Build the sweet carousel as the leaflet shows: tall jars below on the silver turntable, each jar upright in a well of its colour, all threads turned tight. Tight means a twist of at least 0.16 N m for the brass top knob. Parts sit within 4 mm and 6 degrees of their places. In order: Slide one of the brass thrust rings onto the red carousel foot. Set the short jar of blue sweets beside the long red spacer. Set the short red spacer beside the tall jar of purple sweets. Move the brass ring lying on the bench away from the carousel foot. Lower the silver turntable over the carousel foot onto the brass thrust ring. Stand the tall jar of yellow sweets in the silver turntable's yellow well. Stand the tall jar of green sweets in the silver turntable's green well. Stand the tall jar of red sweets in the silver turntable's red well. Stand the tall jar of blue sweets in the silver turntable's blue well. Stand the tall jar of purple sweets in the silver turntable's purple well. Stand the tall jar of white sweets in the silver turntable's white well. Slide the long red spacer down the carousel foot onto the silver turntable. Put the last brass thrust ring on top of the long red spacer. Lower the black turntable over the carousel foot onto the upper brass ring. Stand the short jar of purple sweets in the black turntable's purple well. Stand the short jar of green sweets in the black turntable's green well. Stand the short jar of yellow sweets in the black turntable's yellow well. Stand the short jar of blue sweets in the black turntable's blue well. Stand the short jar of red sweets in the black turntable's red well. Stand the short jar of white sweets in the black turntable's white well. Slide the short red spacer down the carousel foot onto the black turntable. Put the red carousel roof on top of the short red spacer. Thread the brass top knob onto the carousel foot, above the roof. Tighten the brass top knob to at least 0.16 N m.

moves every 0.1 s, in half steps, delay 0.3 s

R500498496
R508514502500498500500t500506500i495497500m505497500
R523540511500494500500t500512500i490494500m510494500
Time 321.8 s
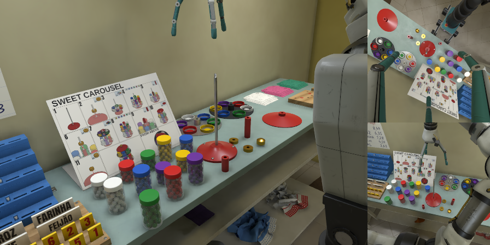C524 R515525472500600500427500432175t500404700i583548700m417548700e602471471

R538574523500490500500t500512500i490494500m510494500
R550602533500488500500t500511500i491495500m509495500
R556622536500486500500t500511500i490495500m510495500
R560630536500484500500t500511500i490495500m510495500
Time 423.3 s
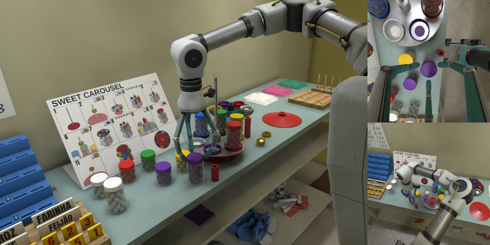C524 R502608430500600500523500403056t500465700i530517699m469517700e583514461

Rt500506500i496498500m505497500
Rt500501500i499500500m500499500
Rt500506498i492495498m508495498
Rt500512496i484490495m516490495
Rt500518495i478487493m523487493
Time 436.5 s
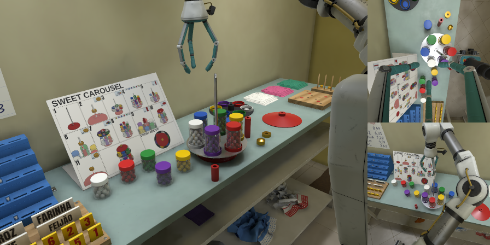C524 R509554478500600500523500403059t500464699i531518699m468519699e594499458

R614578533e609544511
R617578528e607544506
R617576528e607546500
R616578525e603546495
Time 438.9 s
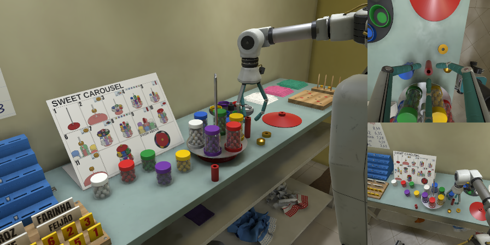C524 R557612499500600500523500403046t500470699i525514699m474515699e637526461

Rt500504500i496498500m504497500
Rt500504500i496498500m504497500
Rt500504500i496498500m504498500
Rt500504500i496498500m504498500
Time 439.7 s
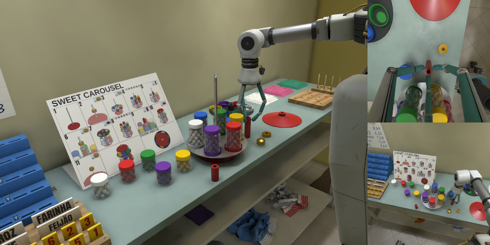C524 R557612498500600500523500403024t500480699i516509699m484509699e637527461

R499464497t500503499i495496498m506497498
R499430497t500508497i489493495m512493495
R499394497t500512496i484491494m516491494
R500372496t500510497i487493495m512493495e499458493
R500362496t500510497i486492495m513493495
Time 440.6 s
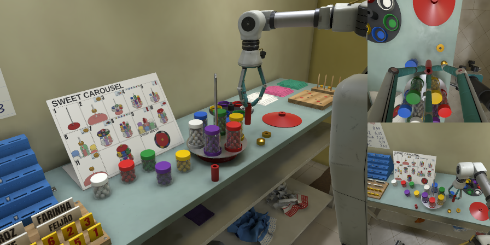C524 R557594499500600500523500403018t500483698i513508699m488507699e638521460

R454370460e453444497
R439380449
R429390442
R423396437
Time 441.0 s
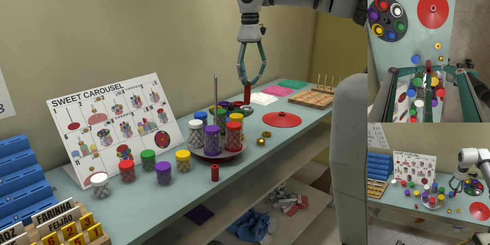C524 R555572497500600500523500403017t500484699i513508699m488507699e635514459

R422398435
R420398434
R422398435
R420398434e420440478
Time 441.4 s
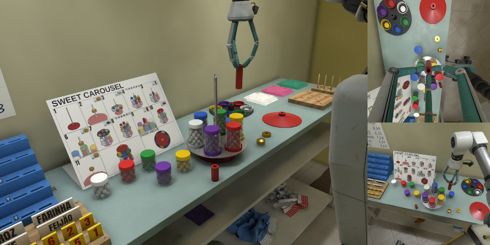C524 R545555489500600500523500403017t500484699i513508699m488507699e625504458

R424408435e427430468
R437444446e446448474
R455484458e469476486
R476508476i485490494m514493495e487498499
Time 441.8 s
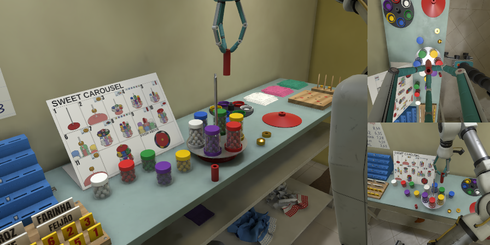C524 R532539480500600500523500403017t500484699i513508699m487507699e613496456

hold
hold
hold
R500498496
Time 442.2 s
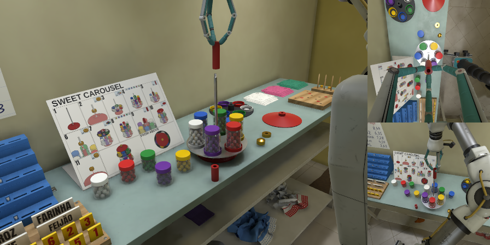C524 R524533472500600500523500403017t500484699i513508699m488507699e606489453

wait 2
R500502496
R498506495499500497500
R498510495
R496512494
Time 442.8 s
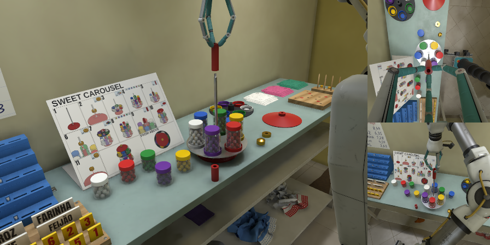C524 R523534472500600500523500403017t500484699i513508699m488507699e606489453

R498512495
R500512496
R499512497
R499512497
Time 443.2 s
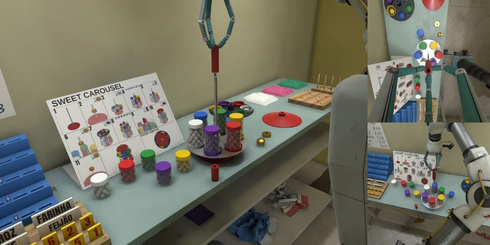C524 R523536472501600499523499403017t500484699i513508699m488507699e605490453

R499512497
R500512496
R500512496
R500510496
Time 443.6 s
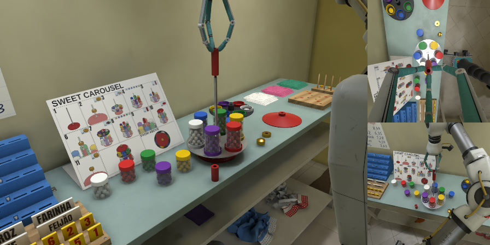C524 R523538472501600499523499403017t500484699i513508699m488507699e606491454

hold
hold
hold
hold
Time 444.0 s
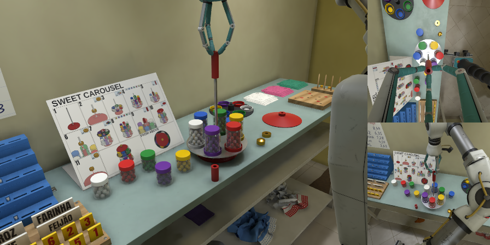C524 R523541472501600499523499403017t500484699i513508699m488507699e606492454

R500532496
R500568496
R502606496
R501626498e520550524
R502634496e515552524
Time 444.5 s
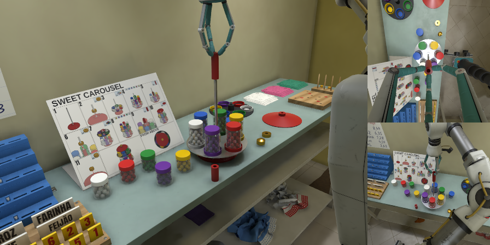C524 R523542472501600500523499403017t500484699i513508699m488507699e606492455

R500638496e518556523
R500640496e512556523
R500640496t500509498i486491494m512493496
R502626496t500507498i488492495m510494497
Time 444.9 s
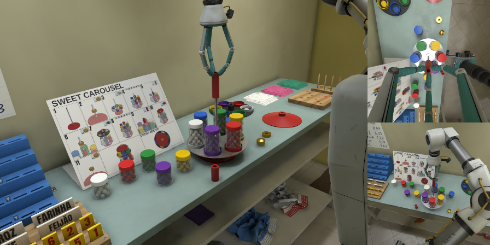C524 R523560472501600500523499403017t500484699i513508699m488507699e609499458

R502606496t500506498i489493495m508495497
R500576496t500508497i488492495m510495496
R500548496t500510497i487491494m512494495
R500524496t500511497i486490494m514493495
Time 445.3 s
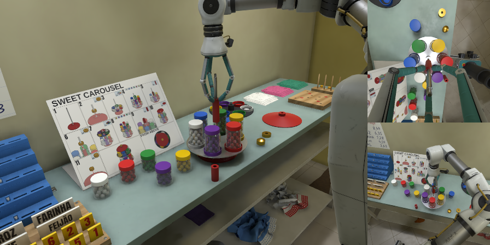C524 R523582472502600500523499403018t500483699i513508699m487507699e610507461

Rt500509498i488492495m511495496
Rt500507498i490493496m509496497
hold
hold
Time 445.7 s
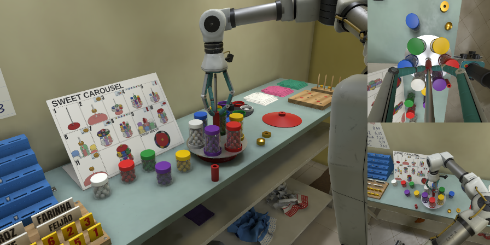C524 R523593472501600499523499403018t500483699i513507699m487507699e610512463

R501498498500502500500t500504499i495496498m504498499
Rt500500501i499500500m500499500
Rt500499500i501500500m499500500
R501494498t500498500i501501500m499501500
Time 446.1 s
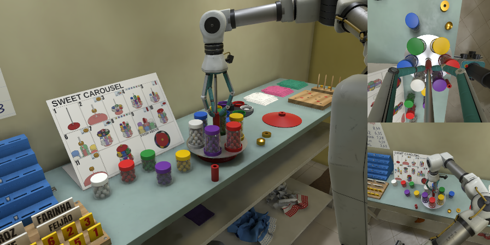C524 R523593472501600499523499403018t500483699i513507699m487507699e610512463

R505464498t500498500i502501500m498501500
R516436498501498498500t500497500i502501500m498502500
R550438500t500492500i508505500m491505500
R589466502t500486500i512507500m487508500e588496489
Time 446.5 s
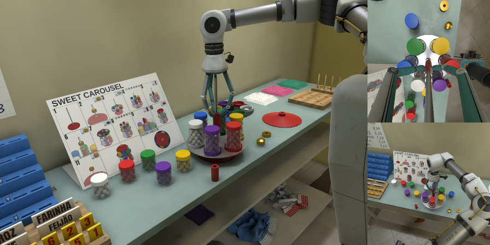C524 R523593472501600499522499402022t500481699i515509699m486508700e611512463

R621498508500500500500t500488500i512507500m487507500
R637520512
R639532522m497502500
R633536535500500500500
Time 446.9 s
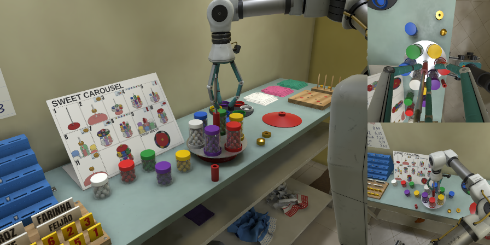C524 R531585473502600500523500403045t500470699i524514699m475514700e617510462

R624538555
R615538571500500500500
R605542584500500500500e571544477
R596550589e557538479
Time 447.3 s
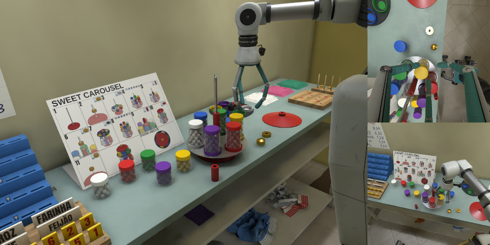C524 R553590477501600500523500403055t500466699i529517699m470517700e637515459

R580566581e541536486
R562586567e528534491
R541602545e514532498
R525610527e503528503
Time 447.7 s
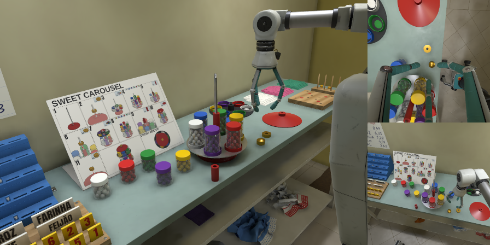C524 R569597490500600499523499403055t500466699i529517699m470517700e650523455

R513606510
R505594502502500501500
R502564496
R502534496
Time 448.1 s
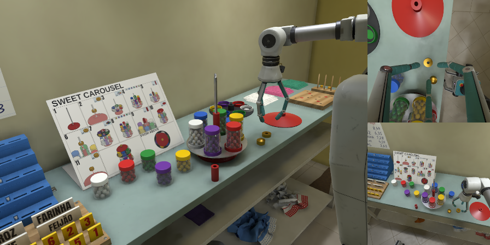C524 R576613498501600499523499403055t500466699i529517699m470517700e653528454

hold
hold
R499498497
hold
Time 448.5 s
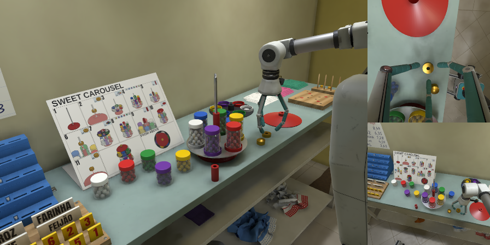C524 R577624498500600500523500403055t500466699i529517699m470517700e652531455

R499498497t500502500i498499500m503498500
R497508497t500505500i496498500m505497500
R496520498
R496528498t500505500i496497500m505497500
R496528498t500505500i496497500m505497500
R499520497i496497500
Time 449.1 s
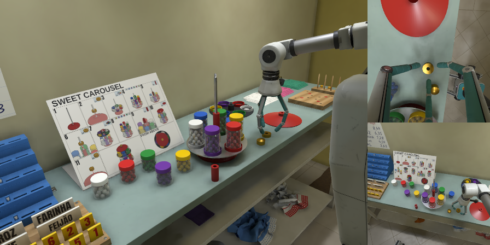C524 R577624498500600500523500403051t500468699i528516699m473516700e652531455

Rt500505500i496498500m505497500
Rt500505500i496498500m505497500
R499498497i496498500
Rt500499500i496498500m501500500
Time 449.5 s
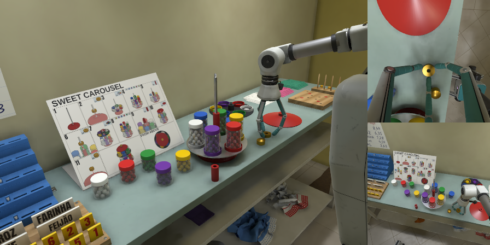C524 R576629498500600500523500403038t500474699i523513699m479512700e651532456

Rt500504499i494497498m507496498
Rt500510497i488493496m513492495
Ri488493495
R499492497i488494496
R499462497m513493496
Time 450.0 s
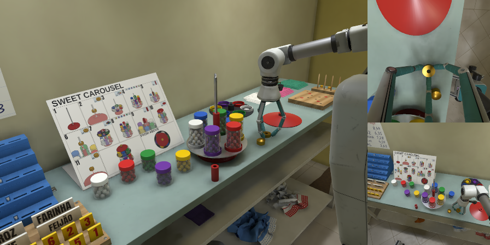C524 R576629498500600500523500403031t500477699i519511700m482510700e651532456

R499428497
R500392496
R500370496
R500360496t500510497i487493496m515492495
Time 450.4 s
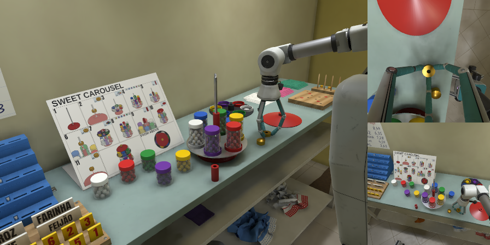C524 R576627498500600500523500403029t500479699i519510699m482510699e651532456

R498356495t500511497i485492495m516491494
R489358491t500513496i483492494m518490493
R475360482e484458502
R453370473500500500500
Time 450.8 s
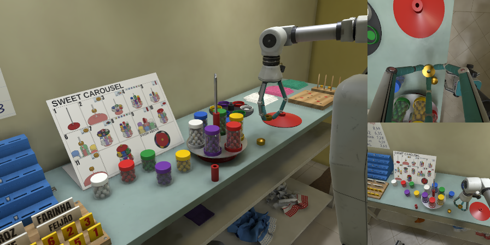C524 R576608498500600500523500403029t500479699i519510699m482510699e653529454

R436378463m518489493
R419392455
R408404450
R399412446
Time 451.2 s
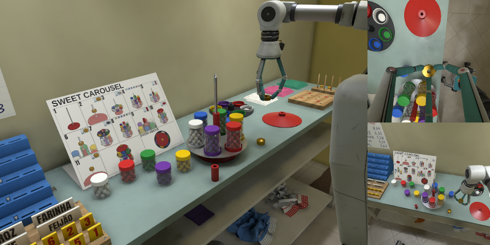C524 R572587496500600500523500403029t500479698i519510699m482511699e651523454

R396414443e419446514
R396414443e417442509
R396414443e417442505
R396416443e410442501
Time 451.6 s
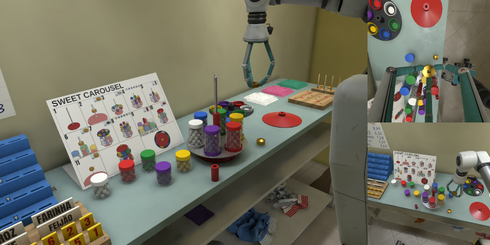C524 R557573489500600500523500403029t500479698i519511699m482511699e641515457

R395416445
R395416445502500501500
R400422445
R418458453
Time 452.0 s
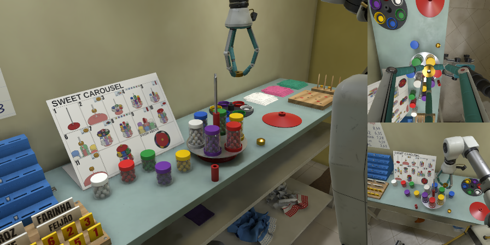C524 R541560481500600500523500403029t500479698i519511699m482511699e627505458

R443496466
R467516481t500512497i482493494m518490493
hold
hold
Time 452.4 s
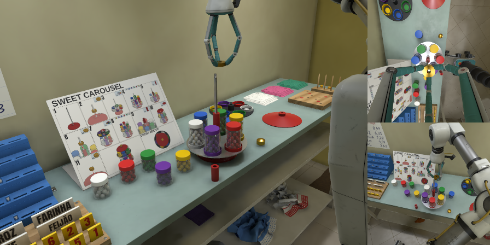C524 R526550473500600501523501403029t500479698i519511699m482511699e613497457

hold
hold
hold
R499500497
R501504498
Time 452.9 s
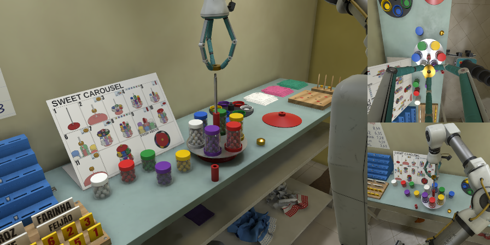C524 R523552472500600501523501403029t500480699i518511699m482511699e610497457

R501508498
R500512500
R500512500498500499500
R498512499t500511497i483491494m519491493
R499512497
R499512497
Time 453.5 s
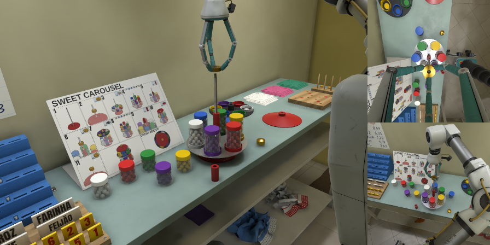C524 R523553472500600501523501403029t500480699i518511699m482511699e610498458

R500512496
R500510496
R500510496
R499510497
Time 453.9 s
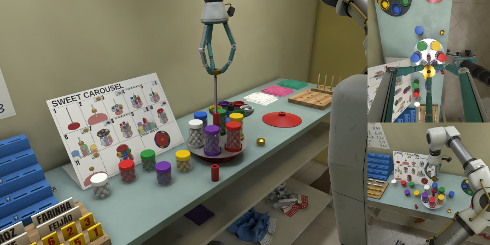C524 R523556472500600500523500403029t500480699i518511699m482511699e610499458

R501510498
R501512498i482493494m520490493
hold
R500504496
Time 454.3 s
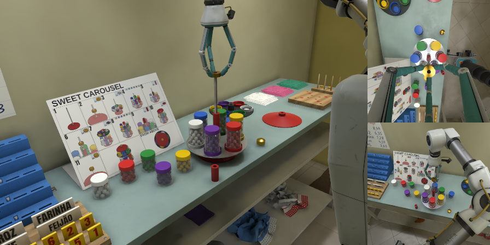C524 R523558472500600500523500403029t500480699i518511699m482511699e610500459

hold
hold
hold
R500534496
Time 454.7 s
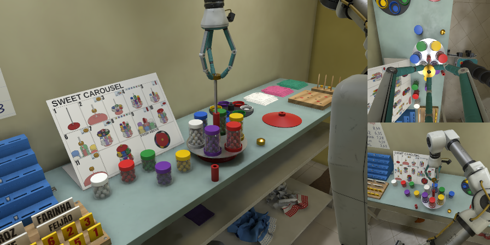C524 R523560473500600500523500403029t500480699i518511699m482511699e610501459

R499570497e509526510
R499610497
R499626497
R500626496
R500612496
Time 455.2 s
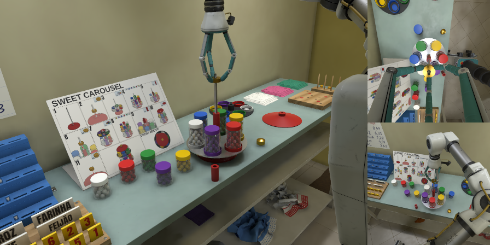C524 R523564472500600500523500403029t500480699i518511699m482511699e610503460

R501582498
R500552496
R499526497
R500510496
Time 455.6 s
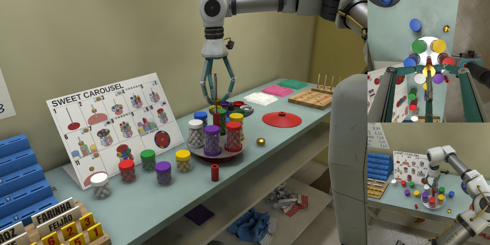C524 R523584473500600500523500403029t500480699i518511699m482511699e611510462

hold
hold
Rt500505499i491496498m510495497
R500500496500502500500t500501500i500500501m500500501
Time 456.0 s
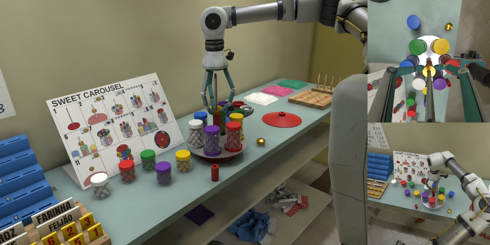C524 R523590473500600500523500403029t500480699i518511699m482511699e611513463

Rt500499500i501501500m499501500
R499496497500500500500t500498500i501501500m499501500
R502472496502498501500t500498500i501501499m499501499
R502440496t500497500i502501500m498501500e506474492
R502406496t500492500i507504500m492504500
R500386496
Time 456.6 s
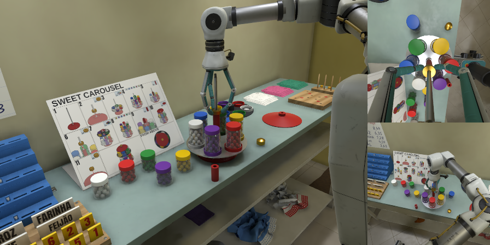C524 R523591472500600500522500402033t500478699i520512699m481512700e612513463

R500378496t500494501m494502500
R500374496
R502372496i501500500
R500374496
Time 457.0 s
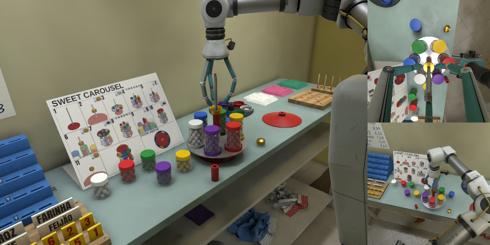C524 R523580472499600500523500403046t500471699i526515699m474516700e612508462

R500388496
R500408496e488464484
R502440496
R500466496
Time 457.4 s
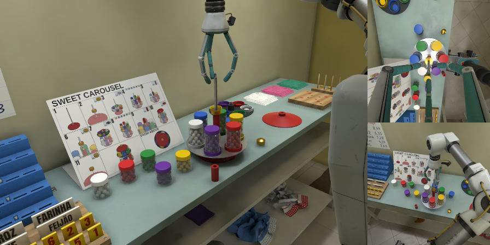C524 R523560472499600500523501403050t500468700i527516699m472516700e611501459

hold
R499494497
hold
hold
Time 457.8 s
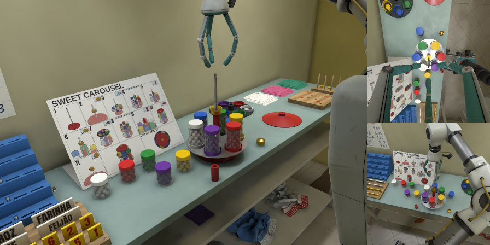C524 R523549472499600500523500403051t500468700i528516699m472516700e609496457

B501498500
B505488500
B511475499
B517461499
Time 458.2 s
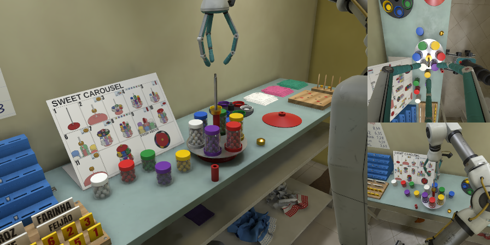C524 R523548472500600500523500403051t500468700i528516699m472516700e609496457

B521451499
B524444499
B525443498
B524445498
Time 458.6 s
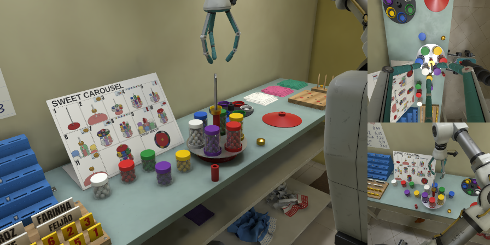C524 R527548483500600501523501403051t500468700i528516699m472516700e614496466

B522451499
R494494489 B518460499
B514471499
B508484499
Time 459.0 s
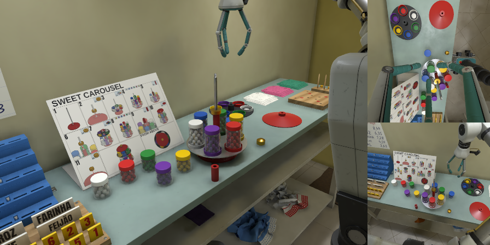C524 R542549509499600500522500403051t500468700i528516699m472516700e626496489

hold
hold
hold
hold
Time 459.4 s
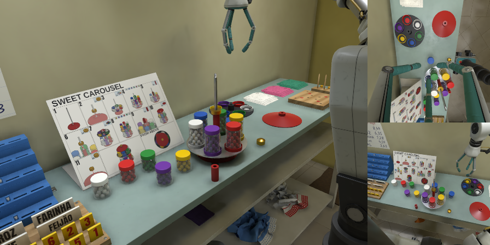C524 R547549520499600500522500402051t500468700i528516699m472516700e631495502

hold
hold
hold
hold
